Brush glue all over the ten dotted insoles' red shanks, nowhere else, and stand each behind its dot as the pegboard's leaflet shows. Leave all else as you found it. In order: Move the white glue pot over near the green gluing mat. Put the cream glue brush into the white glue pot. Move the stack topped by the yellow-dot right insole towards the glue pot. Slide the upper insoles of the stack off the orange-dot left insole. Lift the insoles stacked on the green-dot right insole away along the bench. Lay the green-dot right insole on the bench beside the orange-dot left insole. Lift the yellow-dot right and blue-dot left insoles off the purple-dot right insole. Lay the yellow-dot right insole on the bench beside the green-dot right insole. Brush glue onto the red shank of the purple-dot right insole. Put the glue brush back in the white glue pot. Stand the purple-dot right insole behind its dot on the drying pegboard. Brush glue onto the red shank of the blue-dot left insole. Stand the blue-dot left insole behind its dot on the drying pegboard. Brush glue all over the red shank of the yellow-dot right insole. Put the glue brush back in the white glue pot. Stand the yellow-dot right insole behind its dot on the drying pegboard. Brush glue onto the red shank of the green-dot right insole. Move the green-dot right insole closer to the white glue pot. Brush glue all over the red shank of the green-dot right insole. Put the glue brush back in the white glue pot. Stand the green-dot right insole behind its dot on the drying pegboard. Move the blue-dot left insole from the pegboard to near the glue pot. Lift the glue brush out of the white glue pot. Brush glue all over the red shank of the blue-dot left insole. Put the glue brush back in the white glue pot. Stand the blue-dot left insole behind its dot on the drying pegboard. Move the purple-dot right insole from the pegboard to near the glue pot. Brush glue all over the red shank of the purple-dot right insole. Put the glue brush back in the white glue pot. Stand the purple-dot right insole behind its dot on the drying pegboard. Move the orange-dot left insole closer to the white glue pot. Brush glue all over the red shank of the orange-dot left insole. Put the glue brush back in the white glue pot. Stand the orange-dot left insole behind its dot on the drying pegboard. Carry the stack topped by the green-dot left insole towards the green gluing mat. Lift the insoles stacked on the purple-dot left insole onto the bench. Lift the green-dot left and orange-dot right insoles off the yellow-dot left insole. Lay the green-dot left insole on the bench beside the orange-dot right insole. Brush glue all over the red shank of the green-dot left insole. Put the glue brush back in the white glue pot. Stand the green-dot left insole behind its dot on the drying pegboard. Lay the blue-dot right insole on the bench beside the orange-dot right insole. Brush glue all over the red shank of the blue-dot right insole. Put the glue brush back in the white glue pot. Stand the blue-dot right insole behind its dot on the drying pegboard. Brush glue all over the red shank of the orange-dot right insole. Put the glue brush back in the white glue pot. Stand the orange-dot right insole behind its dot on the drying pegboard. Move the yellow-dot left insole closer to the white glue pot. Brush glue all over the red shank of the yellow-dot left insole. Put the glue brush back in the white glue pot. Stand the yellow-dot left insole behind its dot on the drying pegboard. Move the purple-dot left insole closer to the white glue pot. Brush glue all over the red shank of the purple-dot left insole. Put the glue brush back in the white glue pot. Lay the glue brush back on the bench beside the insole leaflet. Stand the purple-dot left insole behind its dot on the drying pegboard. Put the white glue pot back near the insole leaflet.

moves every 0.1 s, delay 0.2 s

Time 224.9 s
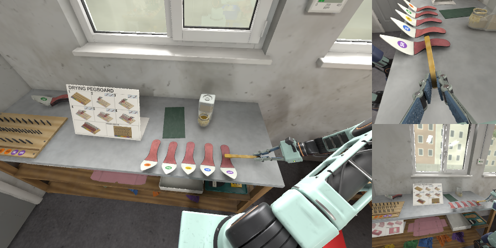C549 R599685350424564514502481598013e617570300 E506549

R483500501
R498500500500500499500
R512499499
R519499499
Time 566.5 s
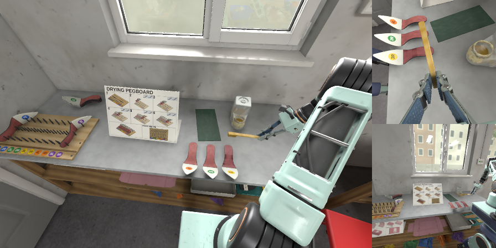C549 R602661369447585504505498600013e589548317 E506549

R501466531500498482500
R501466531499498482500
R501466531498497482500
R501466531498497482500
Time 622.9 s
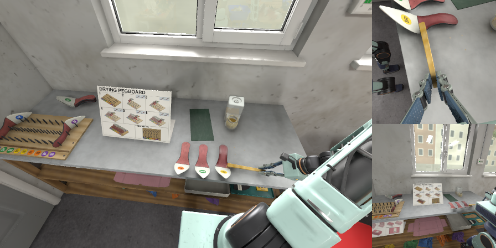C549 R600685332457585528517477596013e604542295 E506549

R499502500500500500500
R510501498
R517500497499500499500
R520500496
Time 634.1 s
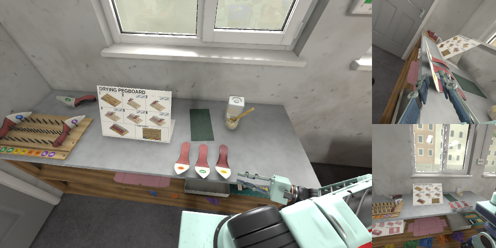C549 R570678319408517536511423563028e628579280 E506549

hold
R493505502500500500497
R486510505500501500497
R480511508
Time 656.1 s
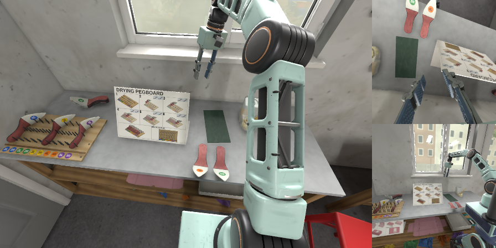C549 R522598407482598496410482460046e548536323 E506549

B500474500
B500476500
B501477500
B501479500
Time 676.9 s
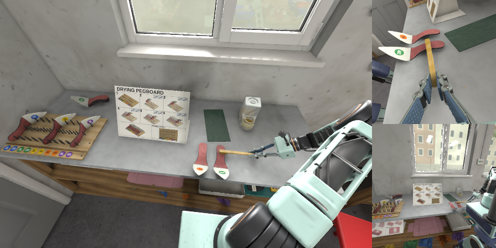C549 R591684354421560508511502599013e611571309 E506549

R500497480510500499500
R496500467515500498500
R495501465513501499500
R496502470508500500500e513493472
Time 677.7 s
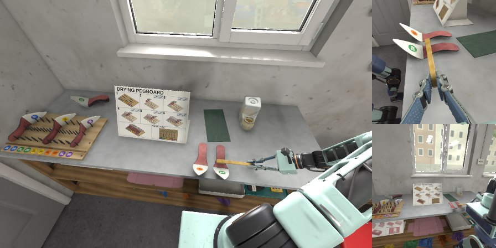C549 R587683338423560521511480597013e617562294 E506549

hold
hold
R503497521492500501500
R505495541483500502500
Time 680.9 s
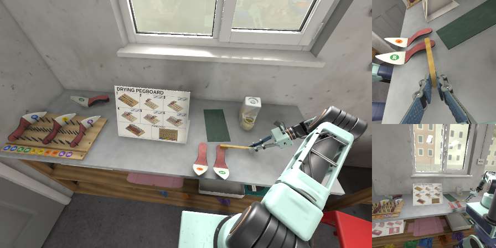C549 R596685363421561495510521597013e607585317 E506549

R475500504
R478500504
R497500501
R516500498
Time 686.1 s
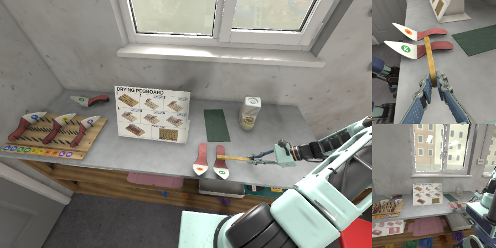C549 R588682344426565518511486598013e613559299 E506549

R500501540481497502500
R498503540482499502500
R498506533486501501500
R499508525490501501500
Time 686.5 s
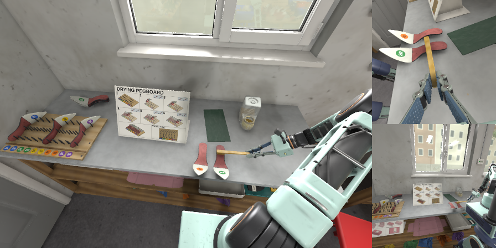C549 R589681353424565506509501600013e607566311 E506549

R498507513495500500500
R500505502
R511502497
R523500496
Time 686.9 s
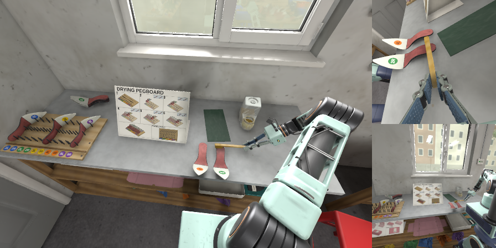C549 R588684365423564492508521597013e602579321 E506549

R529499497
R525500497
R504500499
R481500502500500499500
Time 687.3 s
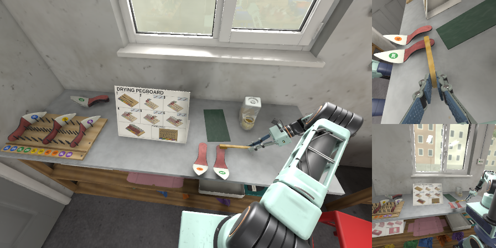C549 R596685365424564492508521597013e605583319 E506549

R469500505
R473500504
R495500501
R519499497
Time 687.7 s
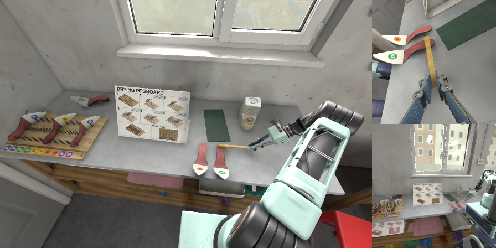C549 R592685365424565492508521597013e603580320 E506549

R531500495
R527500497
R504500500
R481500502500500499500
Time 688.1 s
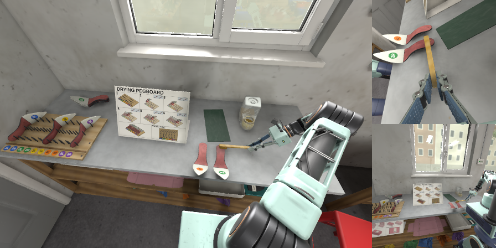C549 R596685365424565492508521597013e604583319 E506549

R469500504
R473500504
R495500501
R519500497
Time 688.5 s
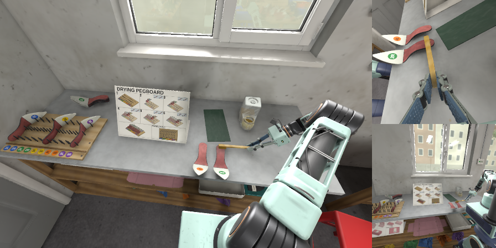C549 R592685365425565493508521597013e603579320 E506549

R531500496
R528500496500500500500
R504500499
R481500502
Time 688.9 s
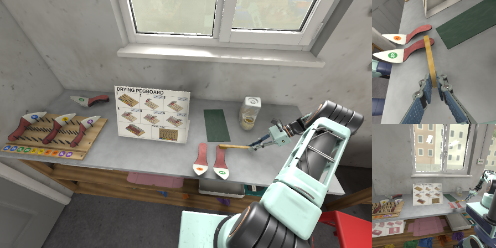C549 R596685365425565492508521597013e604582319 E506549

R469500504
R473499504
R495499501
R519500498
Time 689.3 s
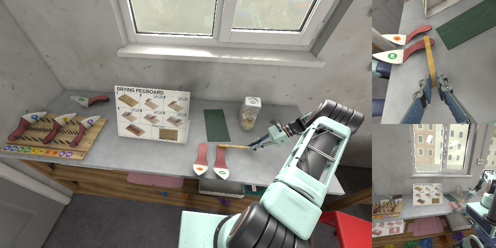C549 R593685365425566492508521597013e603579320 E506549

R531500496500500500500
R528501496
R505500499
R481500502
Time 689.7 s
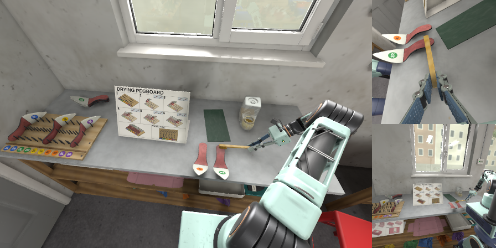C549 R596685365425566492508521597013e604582319 E506549

R469500504
R472500504499500499500
R495499501
R520499498
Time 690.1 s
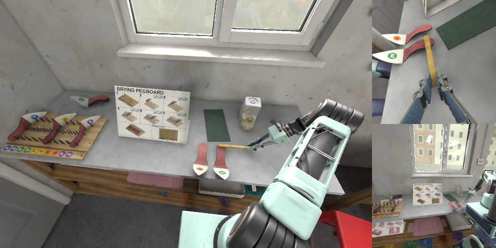C549 R592685365425566492508521597013e603579320 E506549

R531500496
R527501496
R504500499
R481500502500500499500
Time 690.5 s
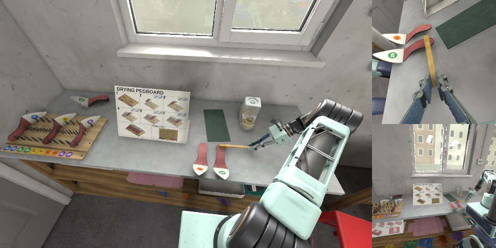C549 R594684365426567492508522597013e604581320 E506549

R469500504
R473500503
R496499501
R519499498
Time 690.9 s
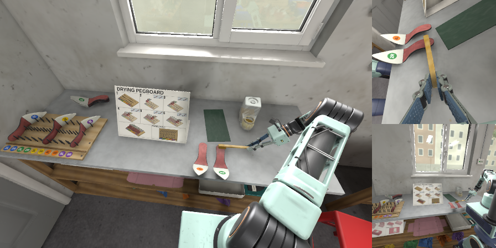C549 R591685365426567492509522597013e602578321 E506549

R531500496500500500500
R528501496
R505500499
R480500502
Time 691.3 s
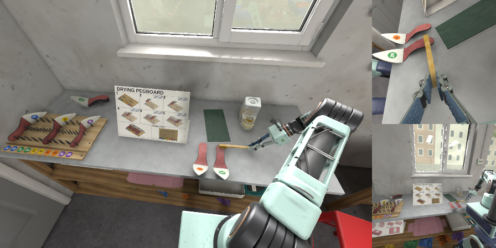C549 R596685365426567492509522597013e603580320 E506549

R470500505
R473499504
R490496499501500500500
R504492492504500500500
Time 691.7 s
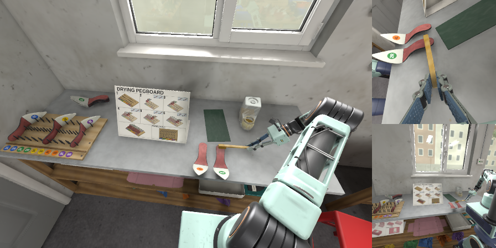C549 R593685365427567492509522597013e602578321 E506549

R505492476511500499500e513469476
R498492460518500498500
R494495456520500498500
R495499463519499498500
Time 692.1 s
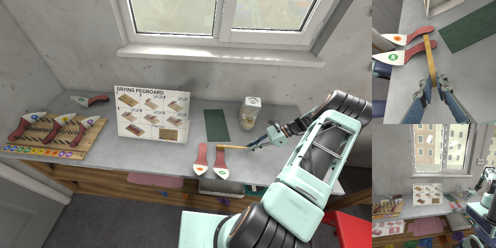C549 R590683360427569497509514599013e603569316 E506549

R496502478514499499500
R499501491
hold
hold
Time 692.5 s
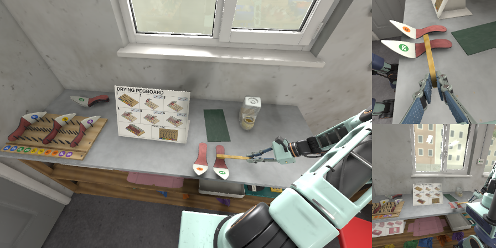C549 R588681345429569517509486599013e611556300 E506549

R499500501
R499500508497500500500
R500500515495500500500
R508502513
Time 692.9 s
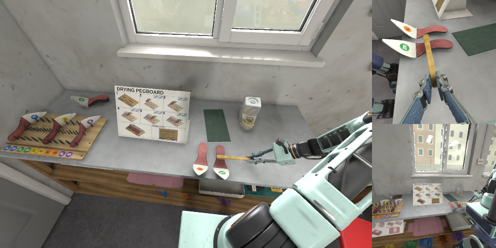C549 R588681345429569516509485599013e611556300 E506549

R512502507
R497501504
R479502504
R481502503
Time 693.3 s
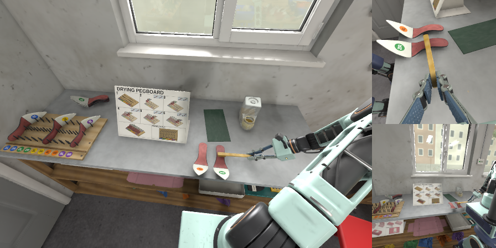C549 R590682350429569513508490599013e610559304 E506549

R497502500
R514501498500500500500
R524500497
R528500496
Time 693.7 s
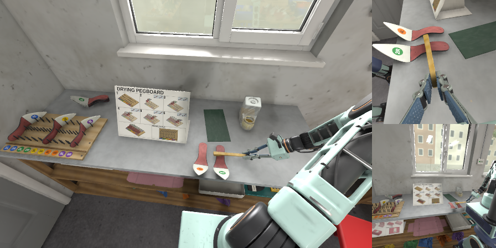C549 R585683351429569513508490599013e608558305 E506549

R524500496499500499500
R504498499
R482497503
R470498504
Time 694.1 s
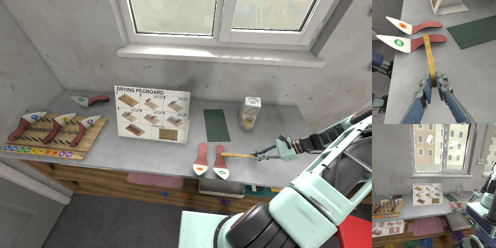C549 R595683350430570513508490599013e611561304 E506549

R471500503
R484501502
R499502500
R513502498500500500500
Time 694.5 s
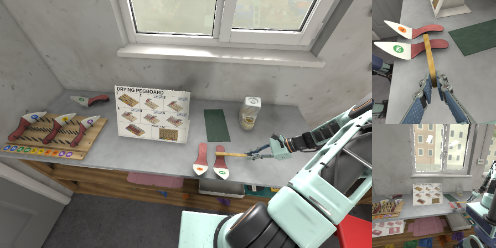C549 R586682351430571513508490599013e608557305 E506549

R523501497
R528500497500501499500
R525500497
R504498499
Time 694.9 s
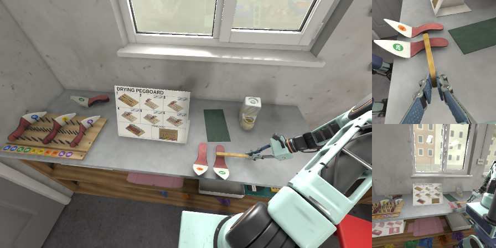C549 R590683350430571513508490599013e609559305 E506549

R482497502
R470498504
R472500504
R484501502
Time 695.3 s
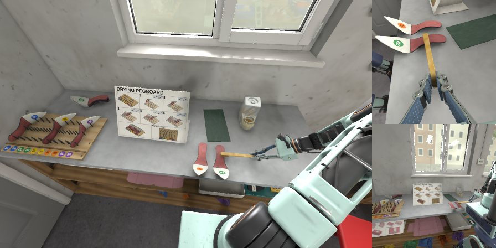C549 R592682350431571513509490599013e609558304 E506549

R499502500
R513501499500500499500
R523500497
R528500496
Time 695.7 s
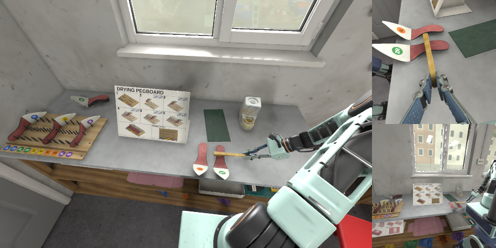C549 R585683351431572513509490599013e607556305 E506549

R525501497
R505499499
R481497502
R470497504
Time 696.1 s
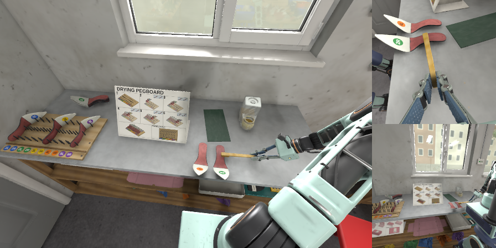C549 R596683350432572513509490599013e610559304 E506549

R472500504
R484502502500500500500
R498502500
R512501499500500499500
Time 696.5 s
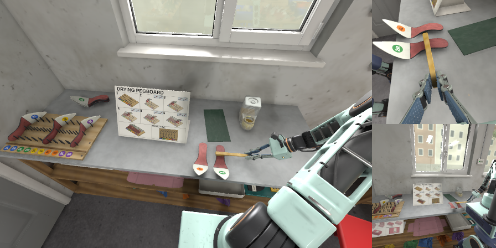C549 R586682351432573513509490599013e607555305 E506549

R523500497
R529500496
R526500497
R504499500
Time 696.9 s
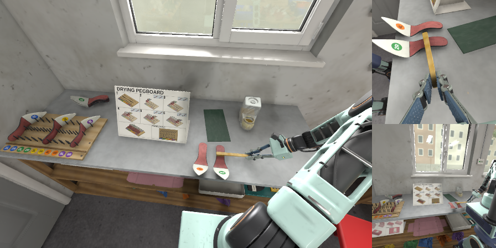C549 R590683350433573513509490599013e607556305 E506549

R481497502500500499500
R470497504
R472500504
R485502502
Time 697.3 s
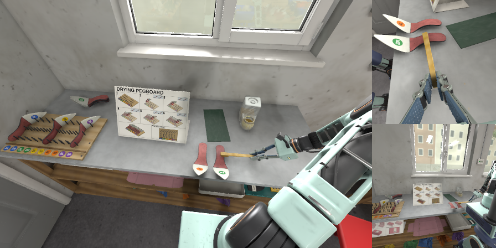C549 R594682350433573513509490599013e607556305 E506549

R498502500500500500500
R512501498
R523501497500500499500
R528500496
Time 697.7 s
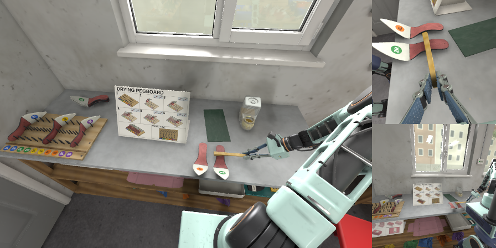C549 R585682351434574513509490599013e605554306 E506549

R525500496
R505498500e503500496
R482497503
R470498504
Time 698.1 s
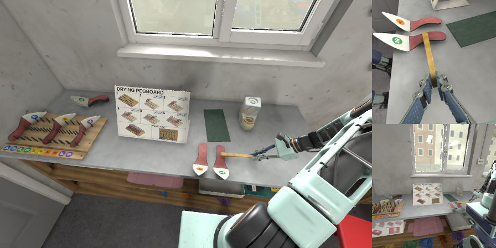C549 R596683350434574513509490599013e608557304 E506549

R471500503
R484502502500500500500
R498502501
R513501498500500500500
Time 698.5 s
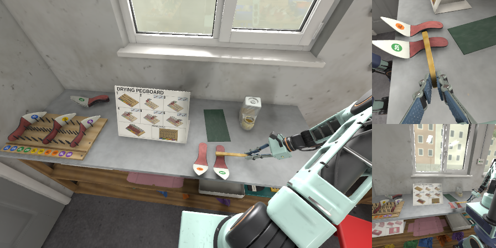C549 R586682350435575513509490599013e606553305 E506549

R524500496500500499500
R528500496
R525500497
R504499500
